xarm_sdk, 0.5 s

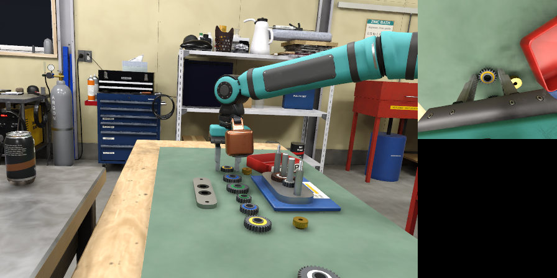R 490 -728 827, 0 0 -100, -94 33 0, 47. Camera 951 54 1098, -44 -87 -21, -90 44 5
arm.set_servo_cartesian([489.6, -728.0, 826.6, -179.8, 0.2, -109.4])
arm.set_gripper_position(360)

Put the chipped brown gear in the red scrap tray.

arm.set_servo_cartesian([479.3, -698.2, 926.8, -179.9, 0.2, -109.4])
arm.set_gripper_position(423)
